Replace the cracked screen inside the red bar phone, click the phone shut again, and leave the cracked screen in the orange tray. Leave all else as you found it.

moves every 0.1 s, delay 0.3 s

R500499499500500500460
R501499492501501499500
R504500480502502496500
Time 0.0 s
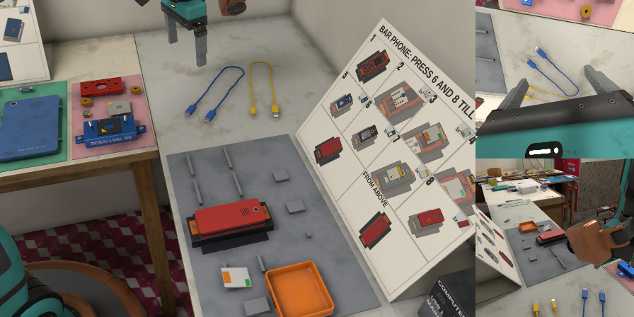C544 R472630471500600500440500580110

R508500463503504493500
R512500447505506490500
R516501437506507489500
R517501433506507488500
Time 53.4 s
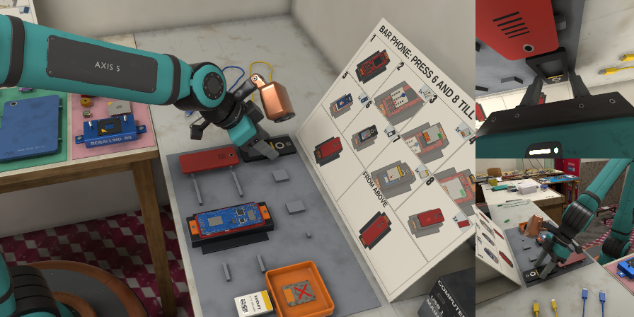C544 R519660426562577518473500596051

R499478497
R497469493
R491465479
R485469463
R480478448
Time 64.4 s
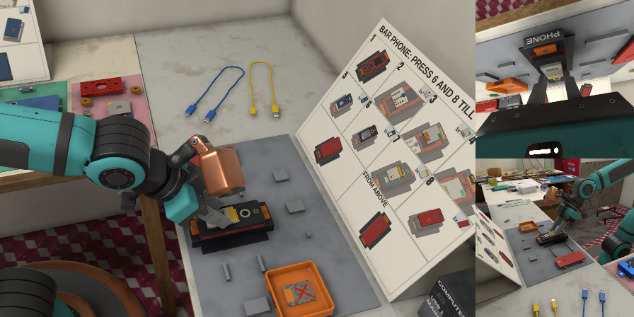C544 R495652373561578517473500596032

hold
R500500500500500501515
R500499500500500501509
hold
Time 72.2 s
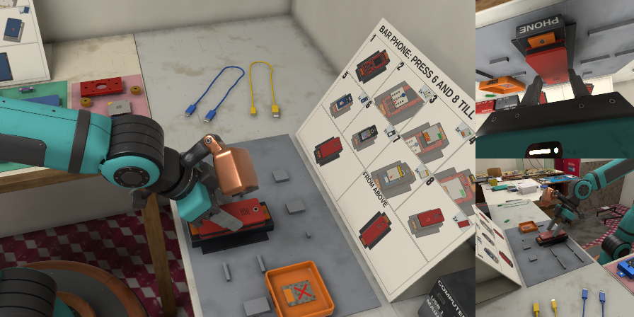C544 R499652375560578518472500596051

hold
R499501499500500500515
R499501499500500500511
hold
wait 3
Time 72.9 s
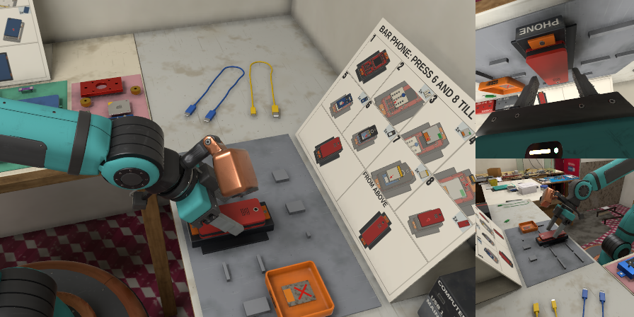C544 R499653374560578518472500596066

R500499500
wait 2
R500493500
R499486499500501500528
R495474498
R491464497500500500500
R483455495
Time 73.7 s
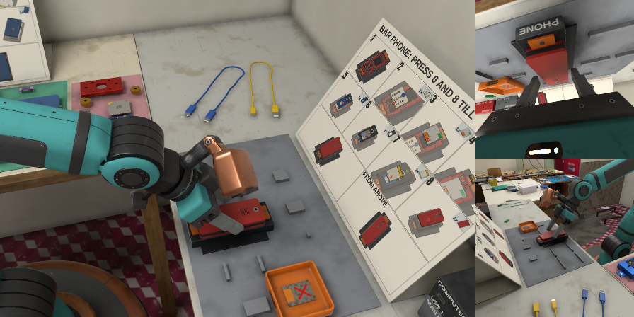C544 R499653375560578518472500596062

R477451493
R473453492
R474459493
R478468494
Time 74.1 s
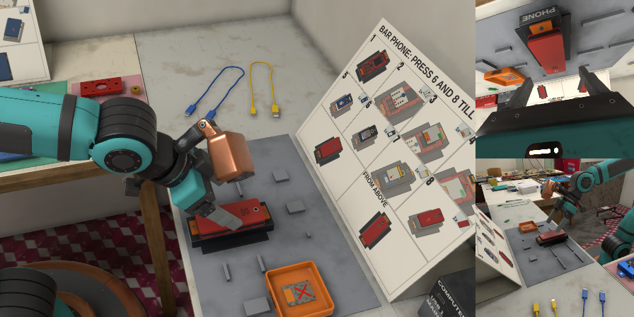C544 R497643374560578517473500596090

R483476495
R489486497
R495493498
hold
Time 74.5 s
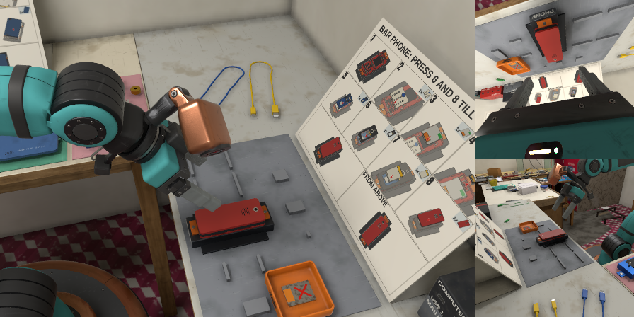C544 R489629371560578517473500596090

hold
hold
hold
hold
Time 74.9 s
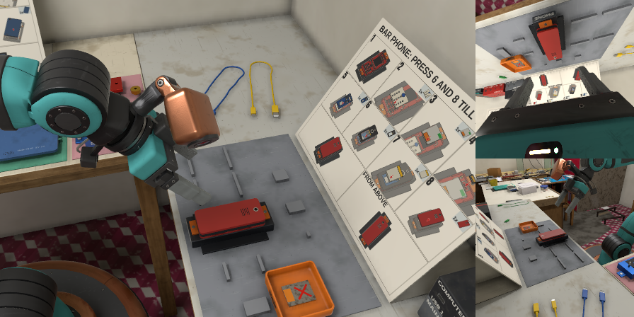C544 R486625371560578517473500596090

hold
hold
R501500500
hold
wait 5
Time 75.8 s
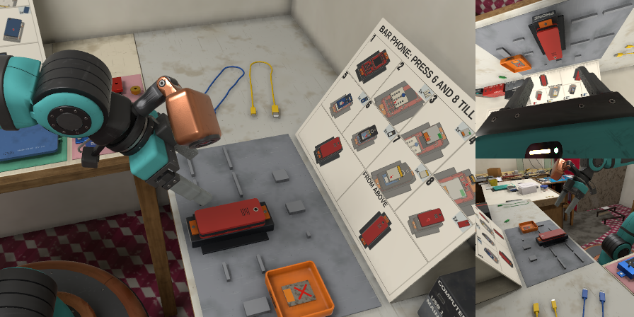C544 R486625371560578517473500596090

hold
hold
hold
hold
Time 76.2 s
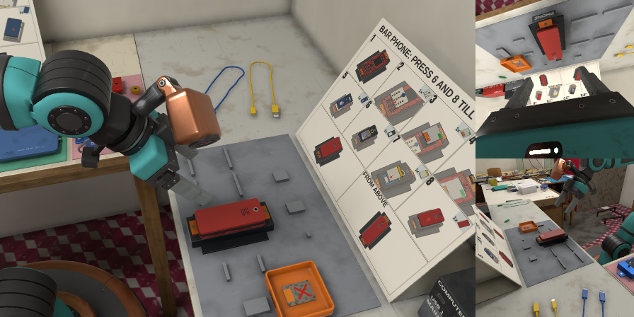C544 R486625371560578517473500596090

hold
hold
hold
hold
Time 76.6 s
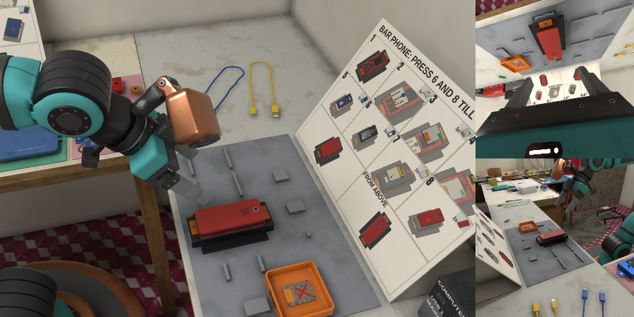C544 R486625371560578517473500596090

done
